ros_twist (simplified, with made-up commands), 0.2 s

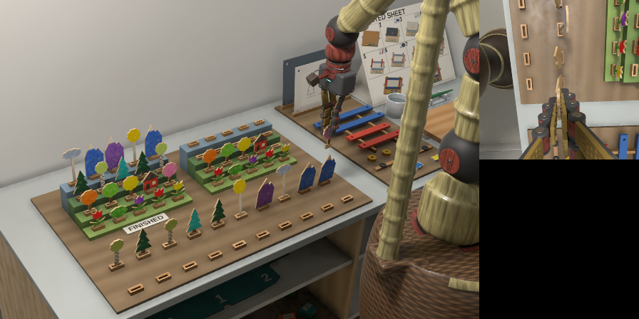R 462 121 196, -1 0 -100, 95 33 -1, 3. Base. Camera -1031 849 1155, 80 -26 -55, -28 -96 4

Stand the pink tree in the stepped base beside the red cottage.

twist: {linear: {x: 0.201, y: 0.100, z: -0.004}, angular: {x: 0.00, y: 0.00, z: 0.00}}
gripper: {position: 0.000}
cmd_vel: {linear: {x: 0.000, y: 0.000}, angular: {z: 0.00}}
